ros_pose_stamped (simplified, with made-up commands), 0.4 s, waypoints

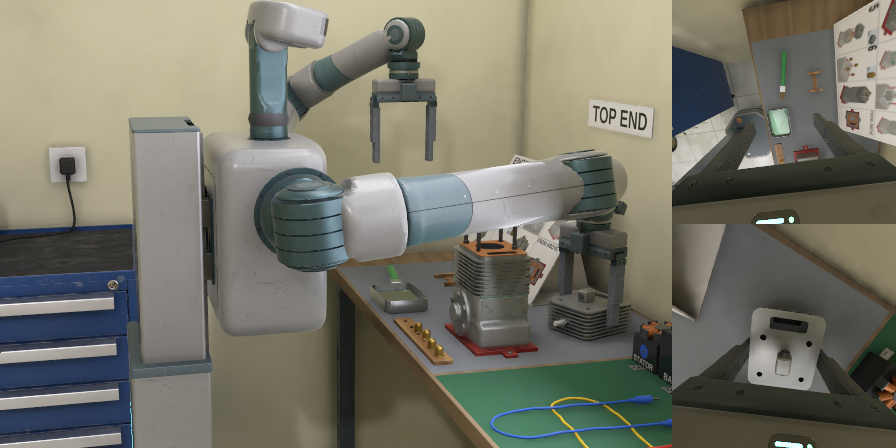R 688 83 899, 0 0 -100, 32 -95 0, 108. L 421 434 1164, 0 0 -100, 100 -2 0, 108. Base. Camera -190 -1444 1428, 23 95 -21, 97 -24 0
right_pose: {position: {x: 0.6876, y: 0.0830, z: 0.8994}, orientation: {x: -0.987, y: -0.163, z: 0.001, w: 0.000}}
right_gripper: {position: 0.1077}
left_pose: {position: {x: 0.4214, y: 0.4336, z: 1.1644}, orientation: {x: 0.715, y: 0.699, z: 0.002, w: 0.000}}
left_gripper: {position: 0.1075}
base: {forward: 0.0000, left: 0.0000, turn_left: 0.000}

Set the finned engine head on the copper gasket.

right_pose: {position: {x: 0.6855, y: 0.0828, z: 0.9664}, orientation: {x: -0.998, y: -0.062, z: -0.002, w: 0.001}}
right_gripper: {position: 0.0975}
left_pose: {position: {x: 0.4215, y: 0.4338, z: 1.1642}, orientation: {x: 0.715, y: 0.700, z: 0.002, w: 0.000}}
base: {forward: -0.0002, left: 0.0000, turn_left: 0.000}
